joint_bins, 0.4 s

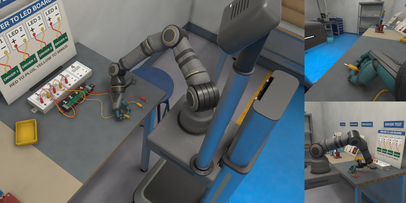R joints 35 67 43 96 -2 66 -74, 336 104 -2, -67 0 -74, -1 100 0, 3, tips 15 27 90, 16 49 91, 6 37 62. Torso joints 541. Base. Camera -154 730 1117, 32 -54 -78, -81 -58 7

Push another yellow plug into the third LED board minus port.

131 118 133 133 132 132 131 0 128 129 128 128 128 128 128 128 125 128 128 128 128
